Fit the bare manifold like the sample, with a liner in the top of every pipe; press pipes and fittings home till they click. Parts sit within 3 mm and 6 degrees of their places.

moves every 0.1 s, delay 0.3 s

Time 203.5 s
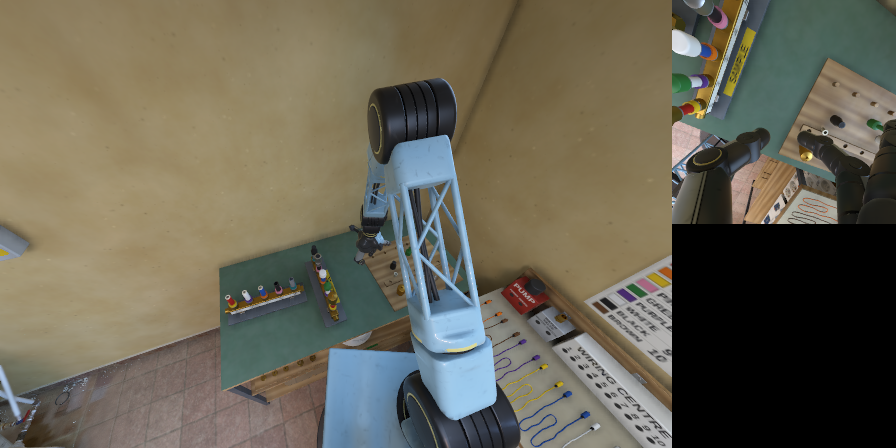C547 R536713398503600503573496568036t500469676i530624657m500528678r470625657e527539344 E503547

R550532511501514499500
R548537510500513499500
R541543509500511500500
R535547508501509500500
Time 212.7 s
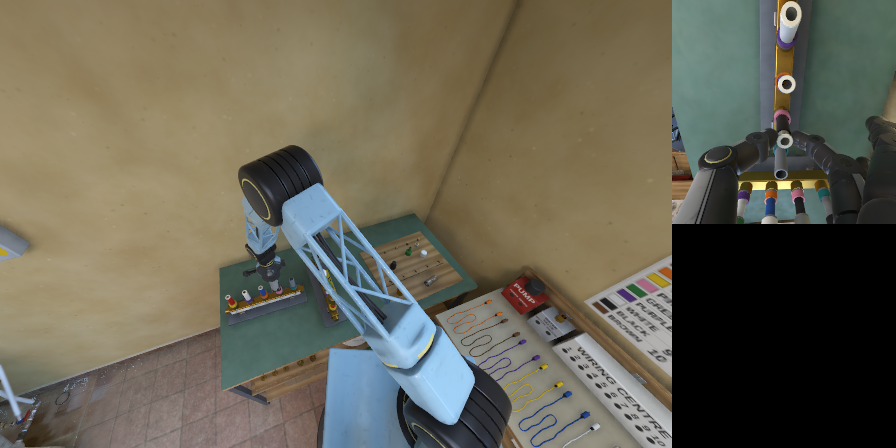C547 R429731377499600504469496595015t500481676i530610668m500519678r470611668e473562333 E503547

Rt500495500i500509493r500508493
Rt500499500i500506495r500506495
Rt500501500
Ri500502498r500502498
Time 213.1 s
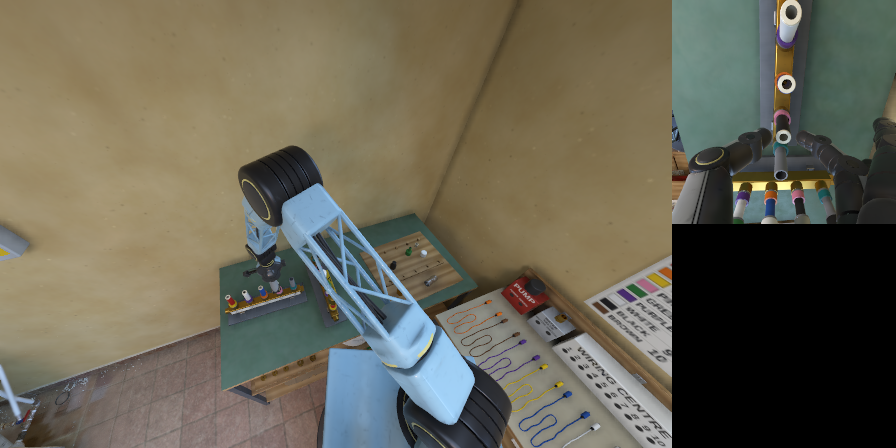C547 R430732377499600504469495595035t500470676i530618662m500528678r470618662e473562333 E503547

R500498500
R501495500
R502483500
R505470501
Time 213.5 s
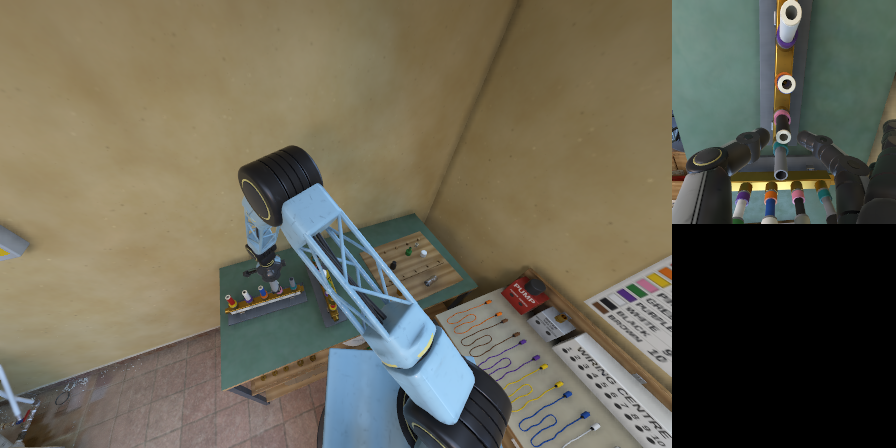C547 R429731377499600504468495595036t500469676i530624658m500528678r470624658e473562333 E503547

R514456506500501500500
R526451511500502500500
R540457517500502500500
R551468522499503500500
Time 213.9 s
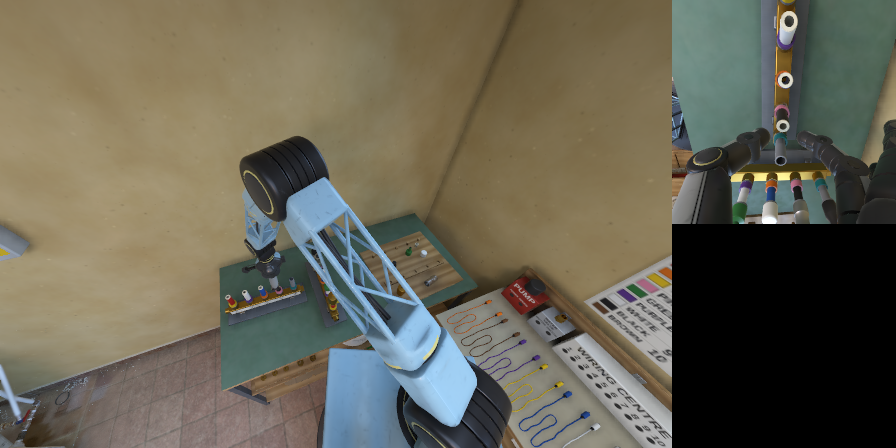C547 R431722377499600505469495595036t500469676i530624657m500528678r470624657e476557331 E503547

R557480525499503500500
R560489526499503499500
R561496526499503499500
R561501527500504500500
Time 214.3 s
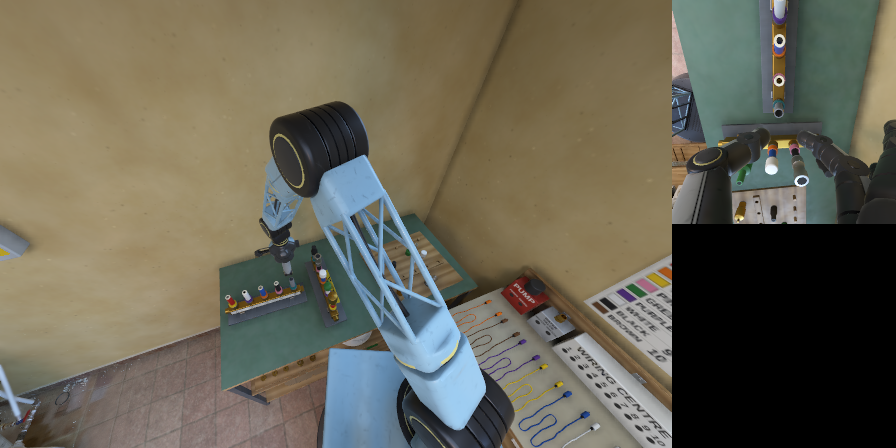C547 R449706385498600505472495596036t500469676i530624657m500528678r470624657e491542330 E503547

R561506527500504500500
R561508526500503499500
R561510526500503499500
R561512526500504500500
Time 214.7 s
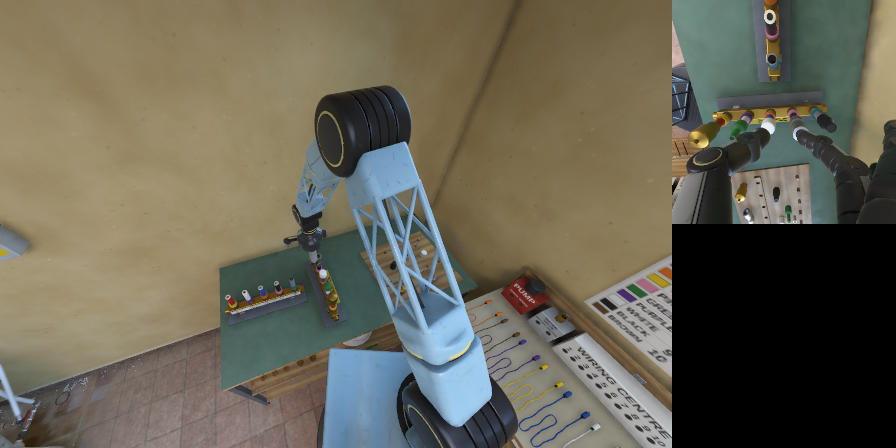C547 R475705396498600505477495597036t500469676i530624657m500528678r470624657e507539336 E503547

R560514526500504500500
R559515526500503500500
R558516525500503500500
R558517525501503500500
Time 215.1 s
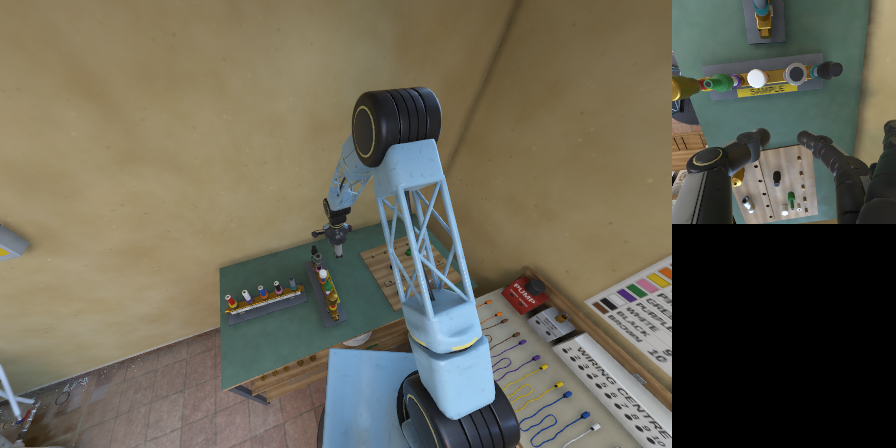C547 R501709407499600504482496598036t500469676i530624657m500528678r470624657e522541345 E503547

R559518525501503500500
R559518525501503499500
R559518526500503499500
R558518525500503500500
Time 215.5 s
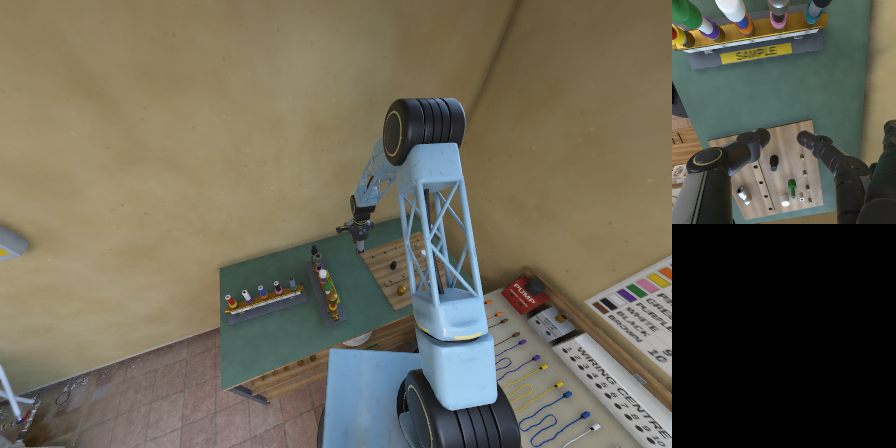C547 R526716418499600504486496599036t500469676i530624657m500528678r470624657e537547354 E503547

R559518525501503500500
R559518525501504500500
R558518525501504500500
R558518525501503500500
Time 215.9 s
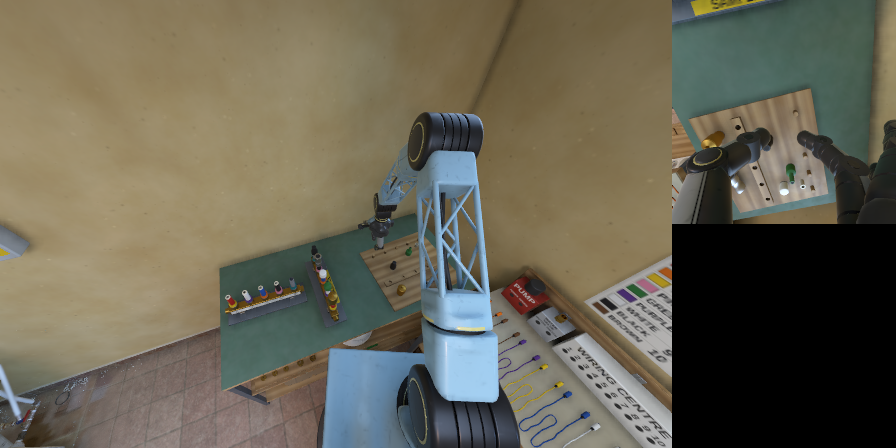C547 R551724429499600504490496599036t500469676i530624657m500528678r470624657e553557361 E503547

R559518525501503500500
R558518525501503500500
R558519526501503499500
R557520526501503499500
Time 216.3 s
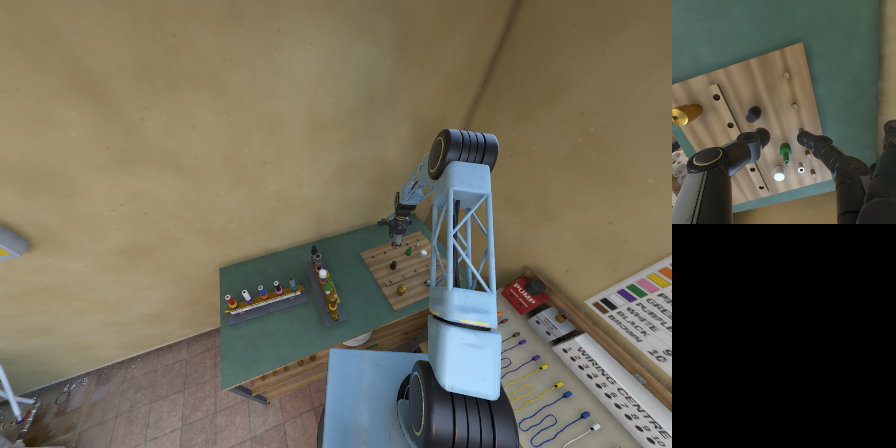C547 R576732439499600504495496600036t500469676i530624657m500528678r470624657e569568367 E503547

R556523524501503500500
R553526522501503500500
R544529519
R531530515501502499500
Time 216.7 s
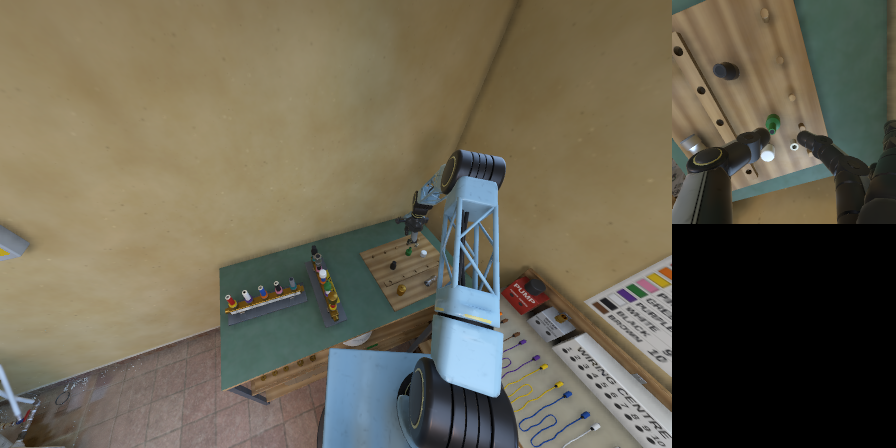C547 R601741450500600504500496600036t500469676i530624657m500528678r470624657e583583371 E503547

R518526509
R508519504
R502510501
hold
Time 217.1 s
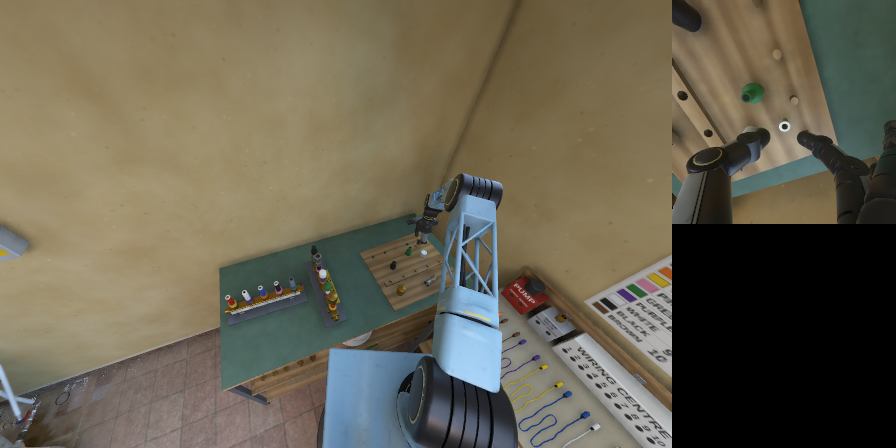C547 R618753457500600503503497600036t500469676i530624657m500528678r470624657e594603373 E503547

hold
R499500500
hold
hold
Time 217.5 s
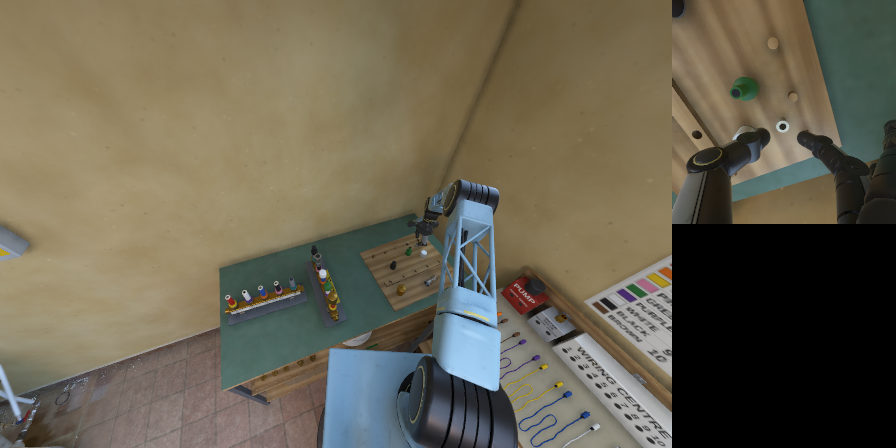C547 R620757458500600504503496600036t500469676i530624657m500528678r470624657e595609374 E503547

hold
R499511500t500503500m500496500
R499523500t500505500m500495500
R499527499m500495500
R500520501t500505500m500495500
R500511500t500505500m500495500
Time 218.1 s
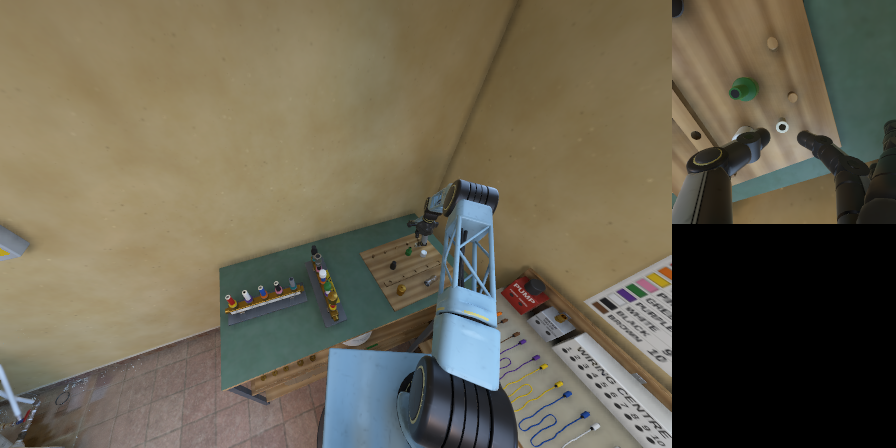C547 R619758458500600505503495600035t500470676i530624657m500528678r470624657e595610374 E503547

Rt500505500m500495500
Rt500505500m500495500
Rt500505500m500495500
Rt500505500m500495500
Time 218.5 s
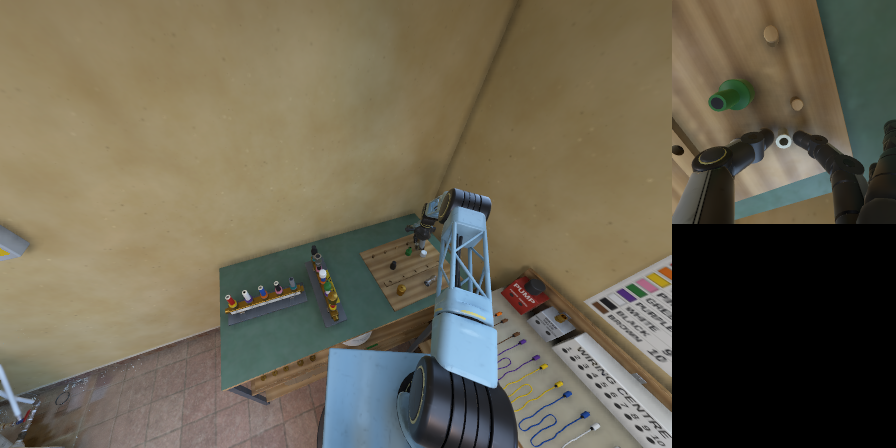C547 R619768458500600504503496600023t500475676i530624657m500521678r470624657e595618375 E503547

Rt500505500m500498500
Rt500502499i500499501m500495498r500499501
Rt500503498i500494505m500491496r500494505
Ri500493506r500493506
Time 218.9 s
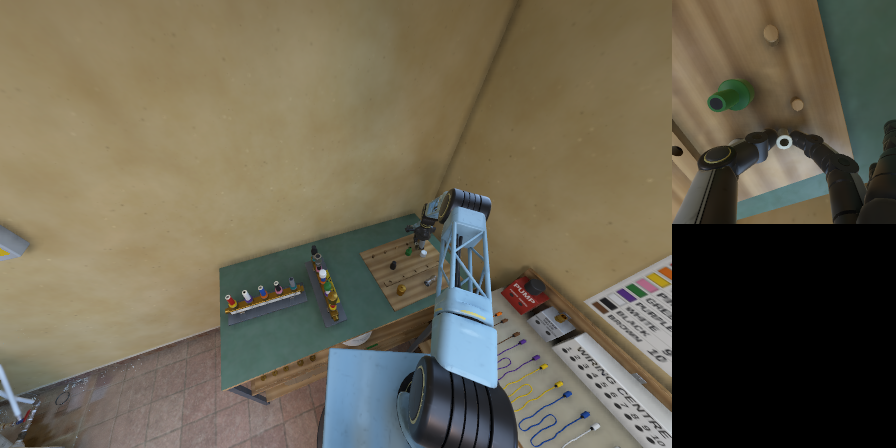C547 R619768458500600504503496600013t500480676i530624657m500517679r470624657e595618375 E503547

Rt500505498i500492506m500491497r500492506
R500498500i500492506r500492506
R499488499i500492506r500492506
R496475498i500492505r500492505
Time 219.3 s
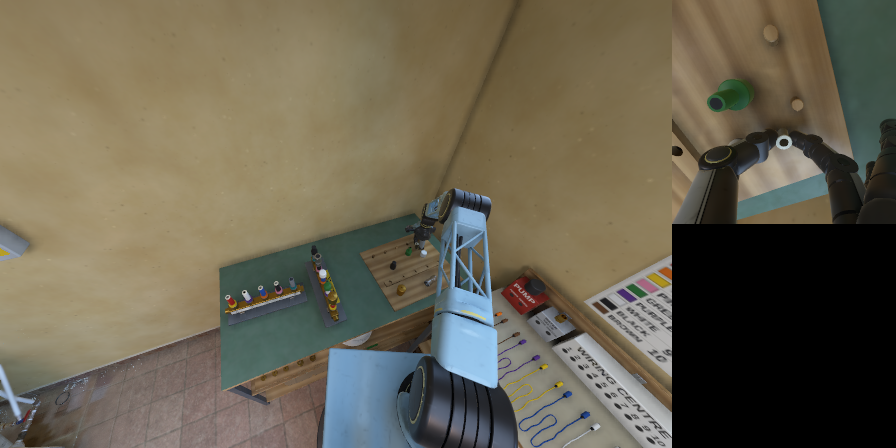C547 R619768458500600504503496600012t500481676i530620661m500515678r470620660e595618375 E503547

R487462494500499500500i500492505r500492505
R476456489i500492505r500492505
R466457485499498500500i500493504r500493504
R461463482499498500500i500494503r500494504
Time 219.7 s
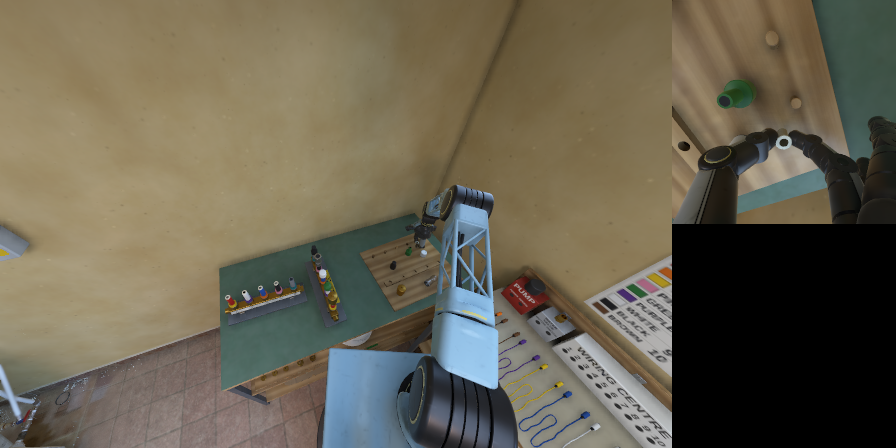C547 R618763458500600505503495600011t500481676i530611668m500515678r470611667e594612374 E503547

R457469480499497501500
R455472479499497501500
R453475479499497500500
R450478478499497500500
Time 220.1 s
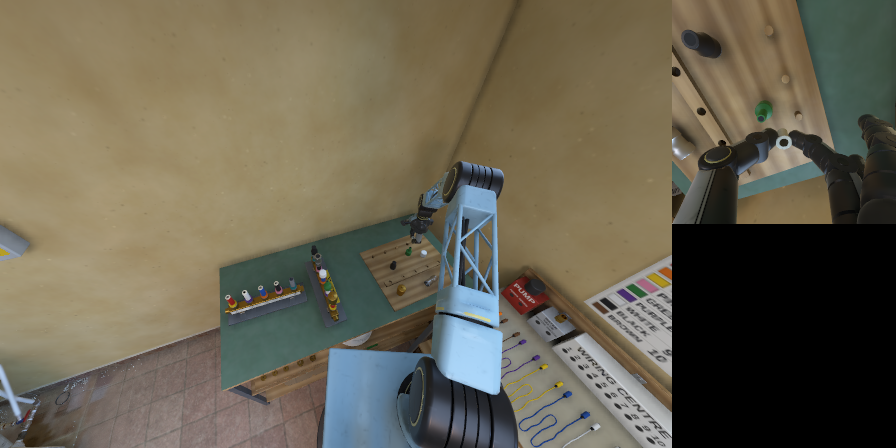C547 R606745452501600505500495600011t500481676i530602673m500515678r470602673e587590372 E503547

R449480478
R450481478499497501500
R450483478499497500500
R450484477499497500500
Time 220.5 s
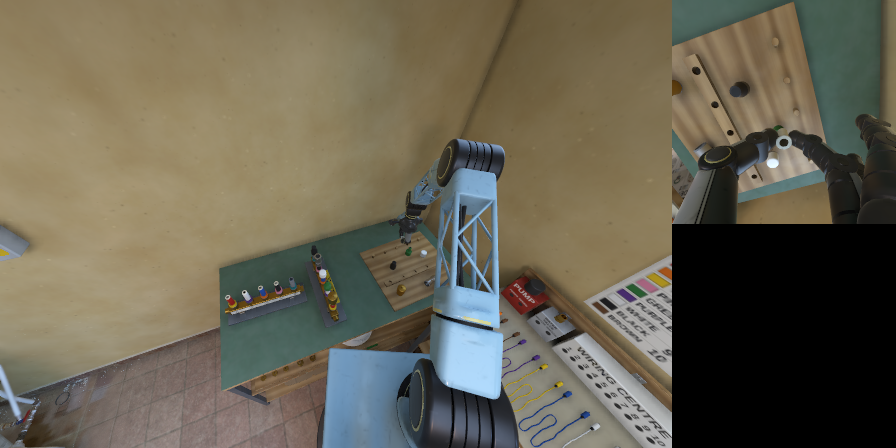C547 R586734443500600505496495600011t500481676i530600673m500515678r470600674e576573368 E503547

R449485477499497500500
R450485478499497500500
R450486478499497500500
R449486477499497501500
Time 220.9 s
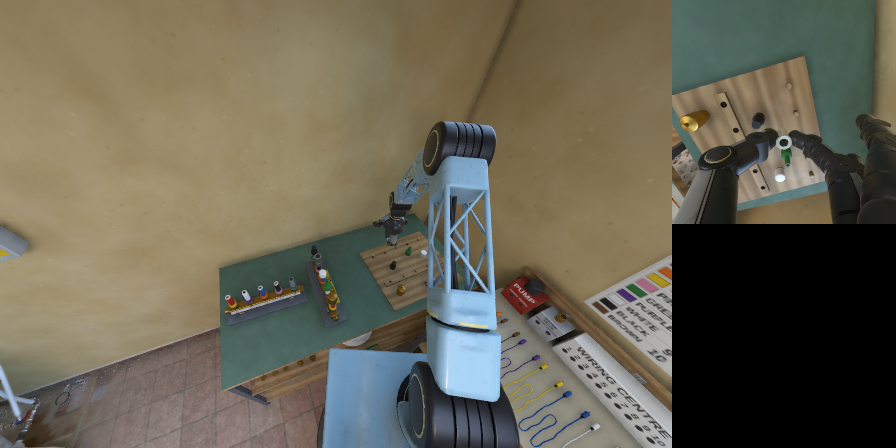C547 R564726434500600505492495600011t500481676i530600673m500515678r470600674e562561364 E503547

R449486477499497501500
R449486478499497500500
R449486478500497500500
R448486477500497500500
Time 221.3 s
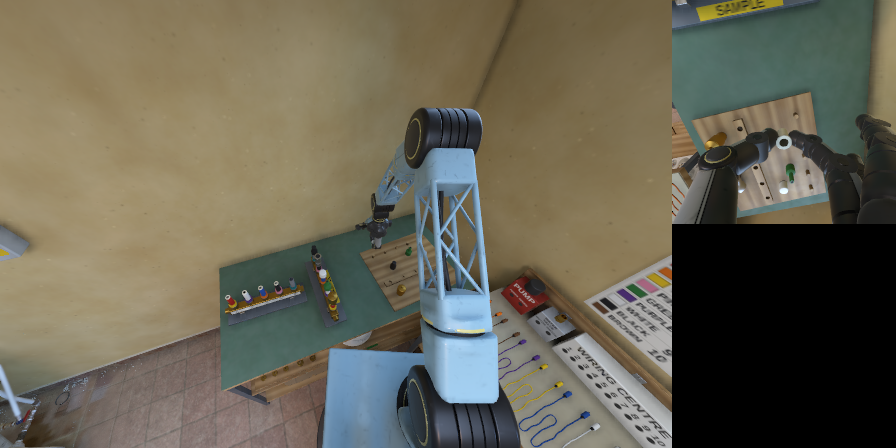C547 R542720424500600505488495599011t500481676i530600673m500515678r470600674e549553359 E503547

R449486476499497500500
R449487478499497500500
R449489477499497500500
R449489477500497500500
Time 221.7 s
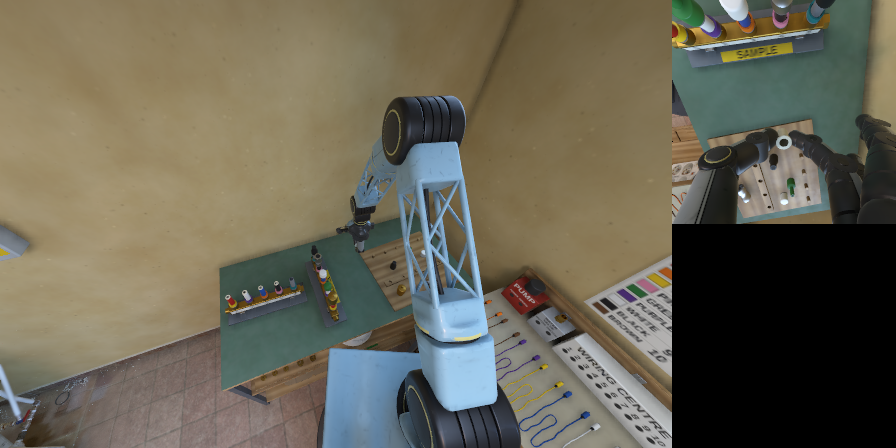C547 R520714414499600505483495598011t500481676i530600673m500515678r470600674e534545352 E503547

R449490477500497500500
R448492477499497501500
R448494477499497501500
R449496477500497500500
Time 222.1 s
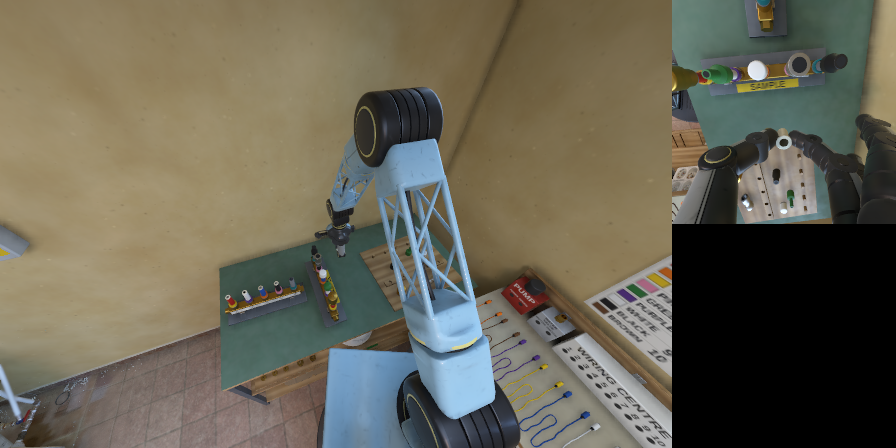C547 R498709405500600505479495598011t500481676i530600673m500515678r470600674e521541344 E503547

R448499476500497500500
R447503476500496500500
R449509478
R452516479500497501500
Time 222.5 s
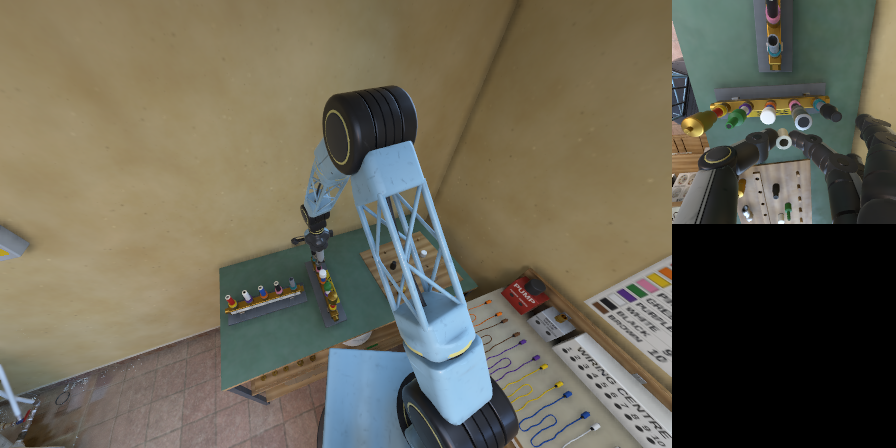C547 R476706395499600504475495597011t500481676i530600673m500515678r470600674e508539337 E503547

R460526482
R471533487500498500500
R484530493
R494522498
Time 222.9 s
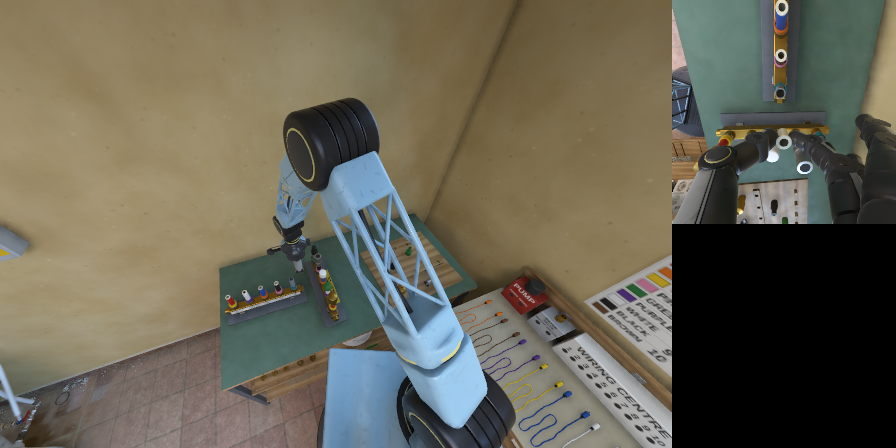C547 R454710386499600504470496595011t500481676i530600673m500515678r470600674e494543333 E503547

R500511500
R501504500500500501500
hold
hold
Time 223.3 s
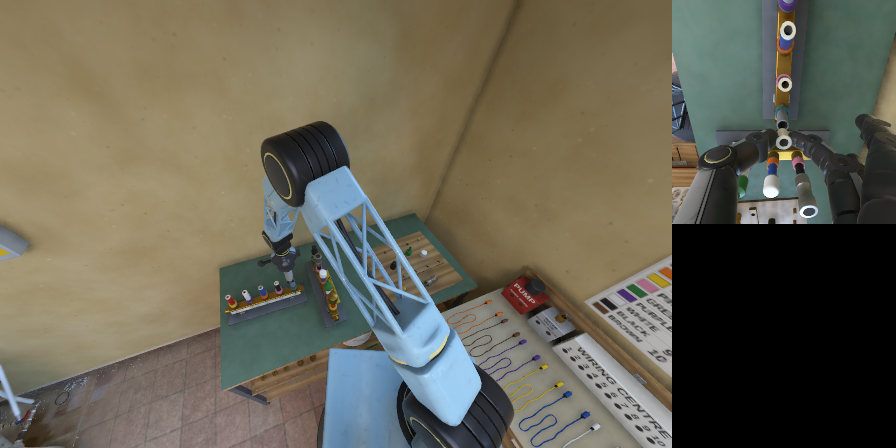C547 R446722382499600504469496595011t500481676i530600673m500515678r470600674e485552335 E503547

hold
R501505500502500500500
R501510501503500500500
R501512501
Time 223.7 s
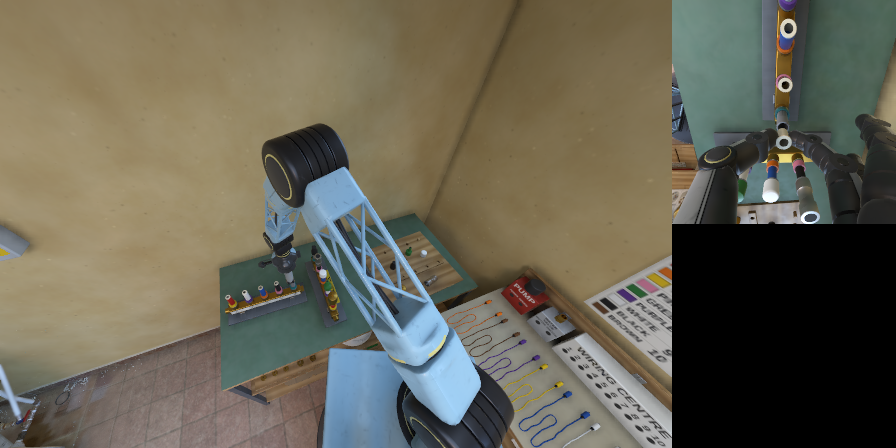C547 R445723382499600504469496595011t500481676i530600673m500515678r470600674e485553335 E503547

R501511501
R501511500
R500509500
R499506499
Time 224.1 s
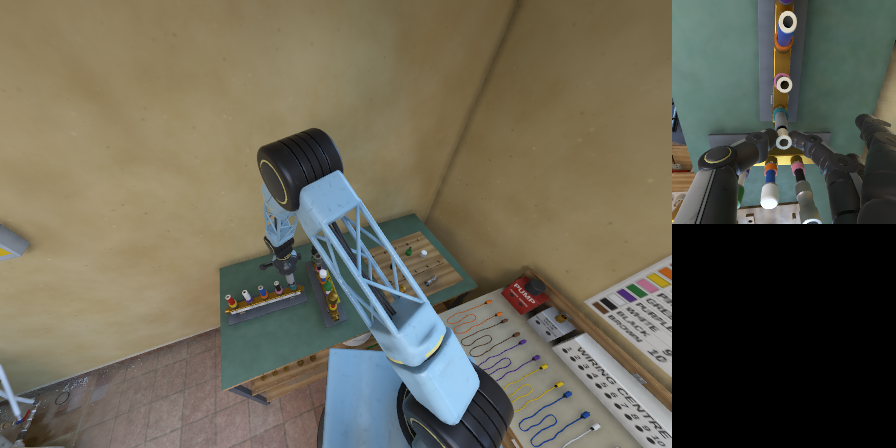C547 R446727383499600507469493595011t500481676i530600673m500515678r470600674e482555335 E503547

hold
hold
hold
Rt500503499m500496499
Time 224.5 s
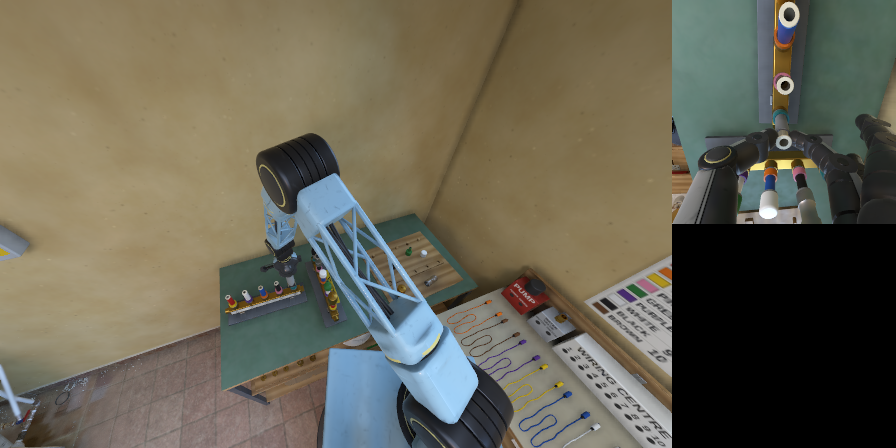C547 R446731382499600506469493595011t500481676i530600673m500515678r470600674e481558337 E503547

R500501500t500500499m500499500
Rt500499500m500501500
R500501500t500499500
R500502500t500499500m500501499
Rt500498500
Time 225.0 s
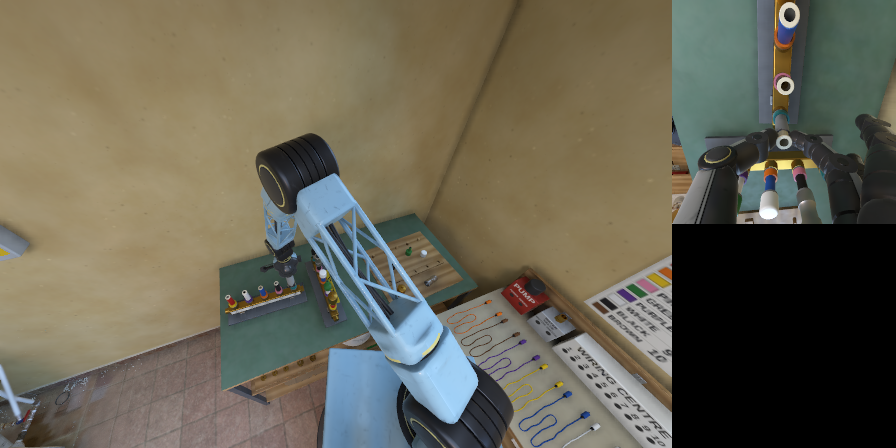C547 R446731382499600507469493595012t500480676i530600673m500516678r470600674e481558337 E503547

Rt500494500i500502499m500505500r500502499
Rt500490500i500512493m500511500r500513492
R501499500t500487500i500518489m500515500r500516490
R501494500t500488500i500518488m500513500r500516489
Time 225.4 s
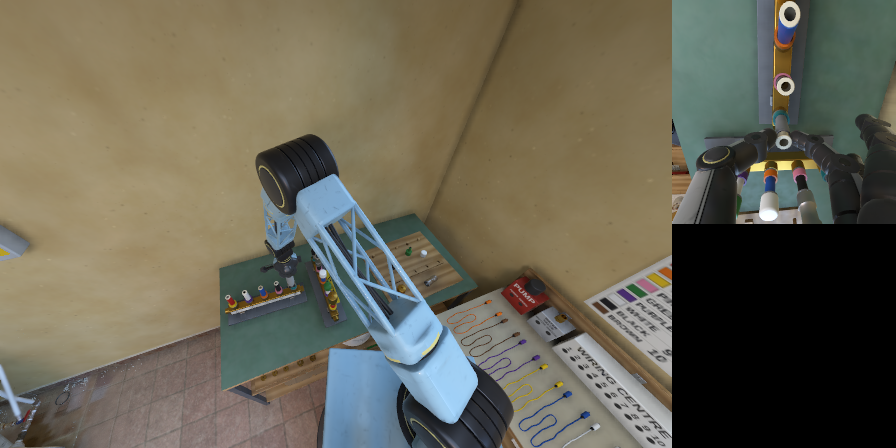C547 R446731382499600507469493595015t500479676i530600673m500517678r470600674e480558337 E503547

R501483500t500489500i500512491m500511500r500513490
R503471500t500489500i500508494m500510500r500509493
R509459500t500491500i500505496m500508500r500506495
R516453499t500495500
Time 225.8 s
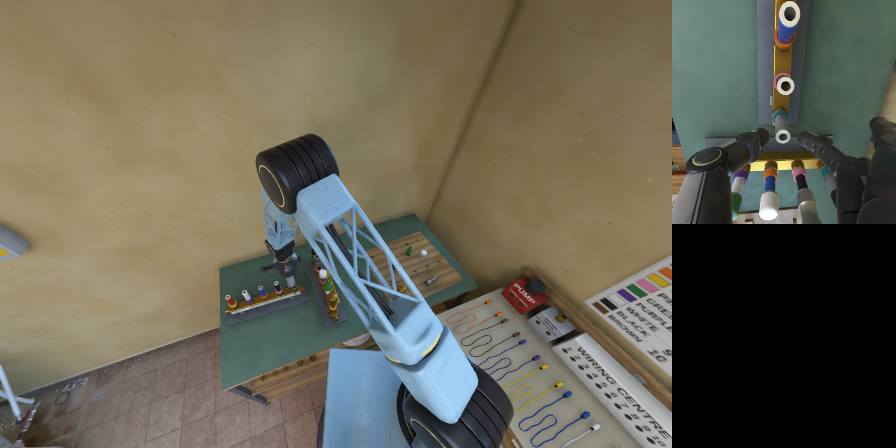C547 R446730382499600507469493595040t500467676i530616664m500530678r470615665e481558336 E503547

R528457500m500503500r500501499
R538465500i500502498
R547477501499500500500
R552488501
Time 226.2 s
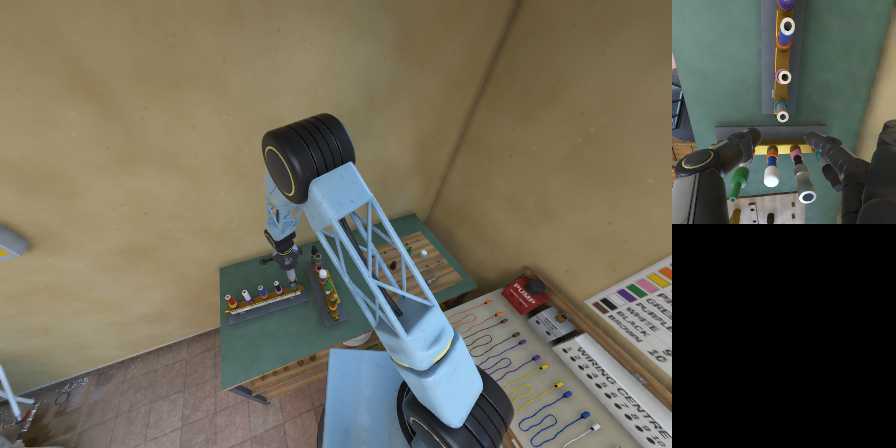C547 R449715382498600507469493595060t500457676i530623658m500540678r470624658e488546331 E503547

R554498501r500502498
R554504501
R553509501
R553512501
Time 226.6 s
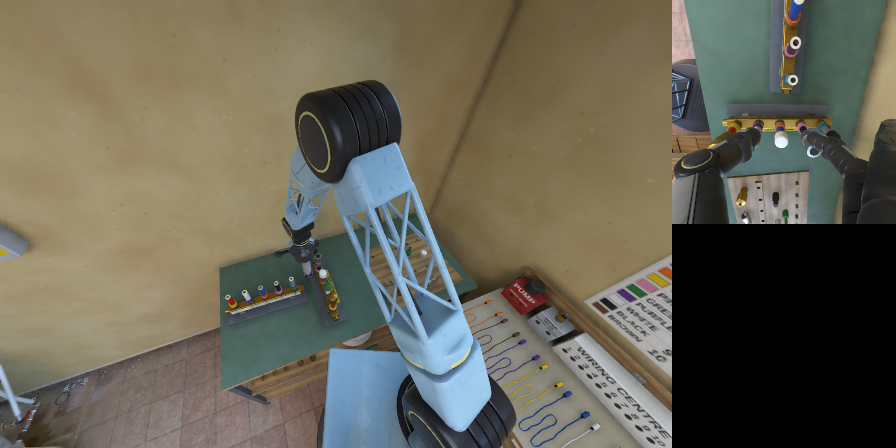C547 R468704382498600507469493595061t500457676i530622659m500541678r470623658e503535329 E503547

R553515501499500499500
R552518500
R551520500
R550521500
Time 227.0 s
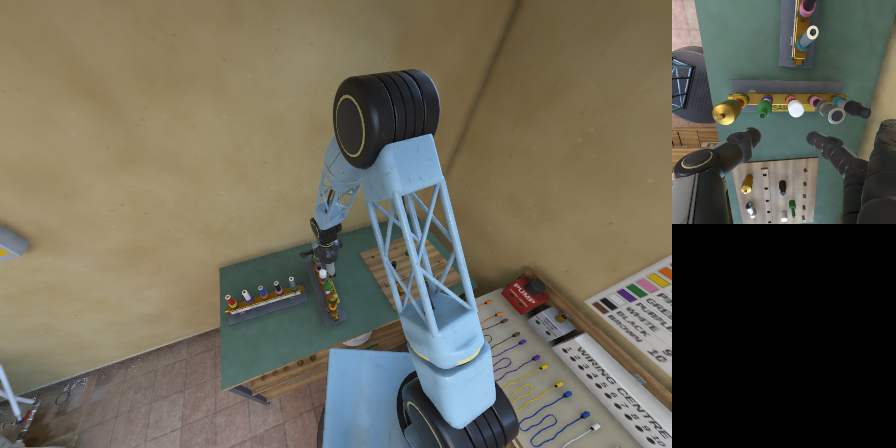C547 R491707382498600506468493595061t500457676i530622659m500541678r470623659e516533333 E503547

R550521500
R550521500
R550521501
R550521500
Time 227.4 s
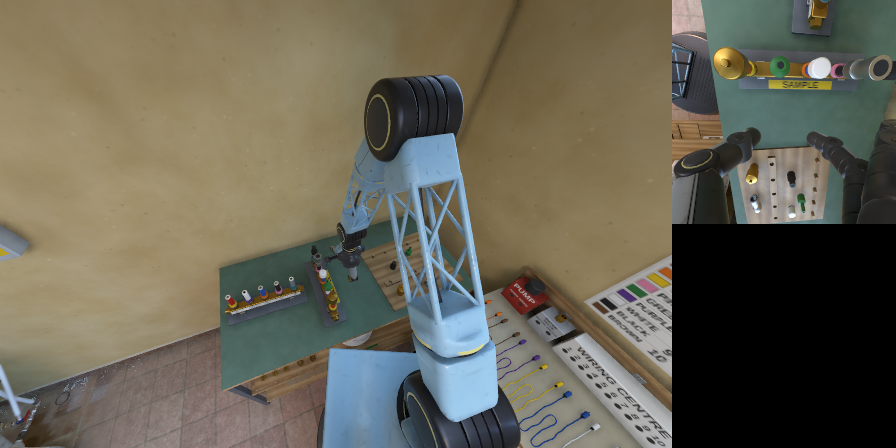C547 R512715382498600505468494595061t500457676i530622659m500541678r470623659e528537342 E503547

R550521500
R550522500
R550522501
R550521501499500499500
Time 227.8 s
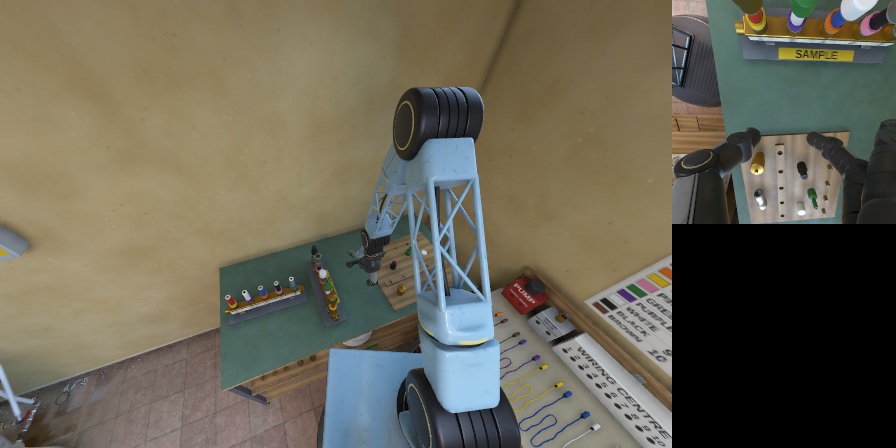C547 R534725382498600505468494595061t500457676i530622659m500541678r470623659e542543350 E503547

R550521500
R549521500
R545520500
R540517501
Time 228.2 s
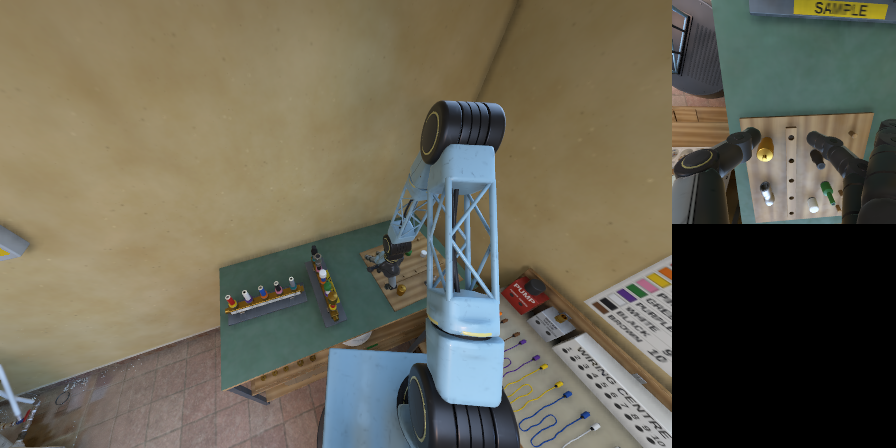C547 R555734382498600504468495595061t500457676i530622659m500541678r470623659e558551357 E503547

R531513500
R521509499
R511504500
hold
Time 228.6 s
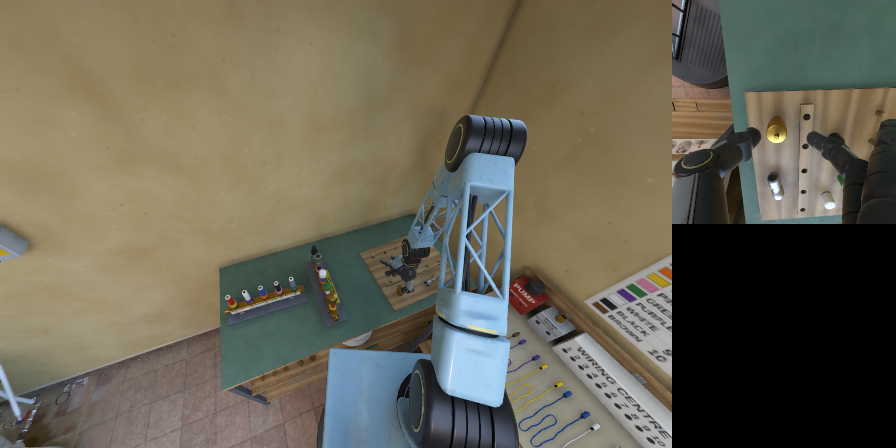C547 R574743383499600504468496595061t500457676i530622659m500541678r470623659e575559360 E503547

hold
hold
hold
hold
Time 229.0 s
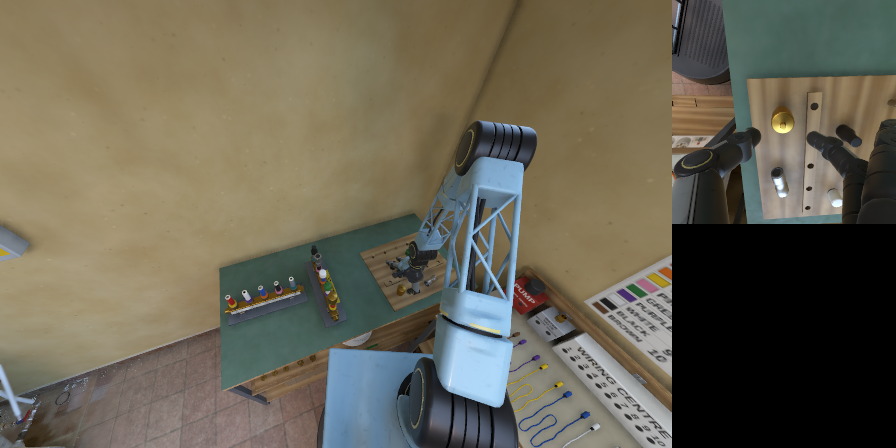C547 R580745383499600504468495595061t500457676i530622659m500541678r470623659e580561360 E503547

R499510500t500502500i500502498m500498500r500502498
R499521500t500505500m500495500
R499527500
R500526501t500505500i500503497m500495500
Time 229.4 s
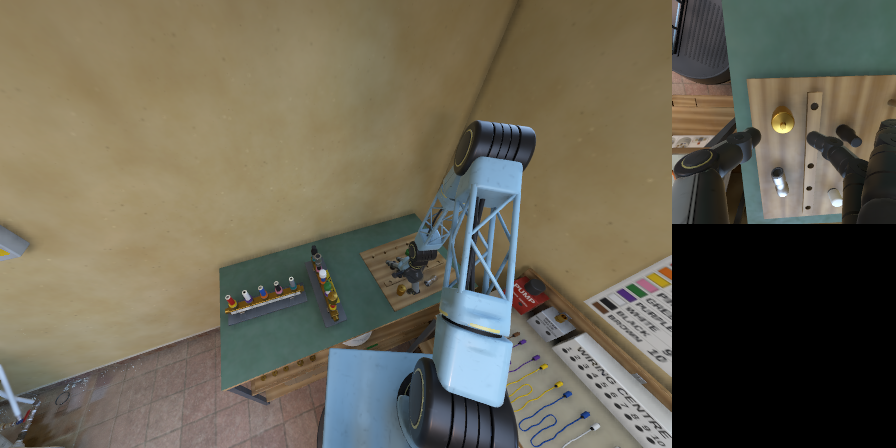C547 R580745383499600505468495595061t500457676i530622659m500541678r470623659e580561360 E503547

R500522500t500505500m500495500
R500517500t500505500m500495500
R500510500t500505500m500495500
R500503500t500505500m500495500
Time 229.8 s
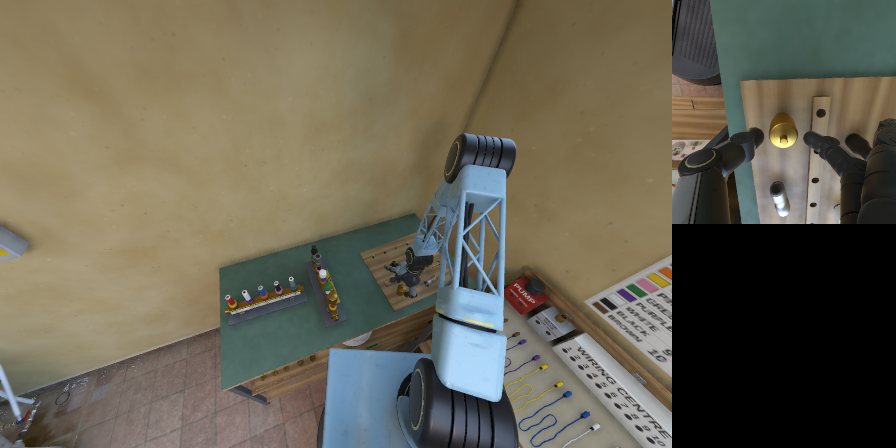C547 R580756382499600504468496595052t500461676i530621660m500536678r470622660e579570366 E503547

Rt500505500m500495500
Rt500505500m500495500
Rt500501500m500499500
Rt500511496i500502498m500482494r500501499
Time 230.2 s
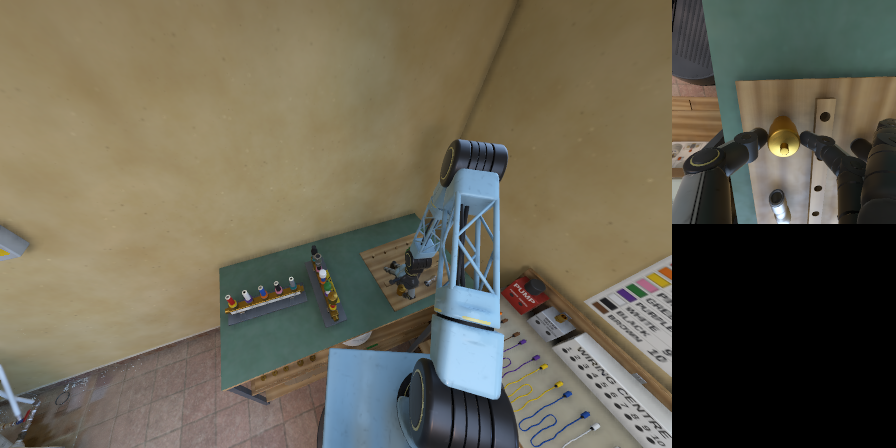C547 R580760383499600504468495595040t500467676i530621660m500530678r470622660e579575368 E503547

Rt500523492i500498501m500465485r500497502
Rt500532487i500494504m500454476r500494505
Ri500493505m500455477r500492506
Rt500532487i500495503m500454477r500494504
R500497500t500531487i500498501r500496503
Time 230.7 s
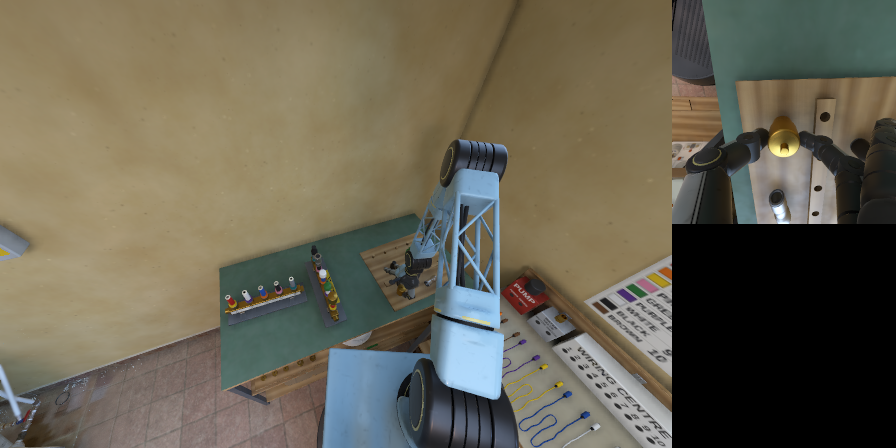C547 R580760382499600504468495595035t500469675i530617663m500527677r470618663e579575368 E503547

R500487500i500501499r500499501
R499474499
R495459499
R490449499
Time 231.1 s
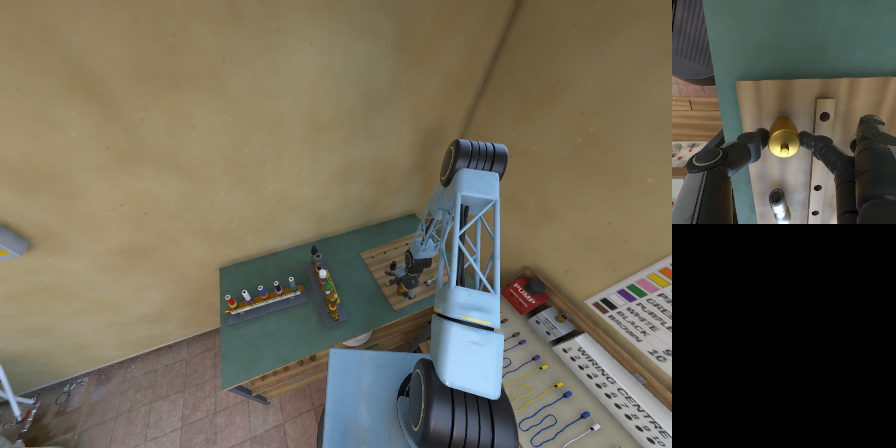C547 R580759382499600504468496595034t500470675i530605672m500527677r470607671e579575368 E503547

R484446498
R478448497
R471452496
R465455496i500504497r500499500
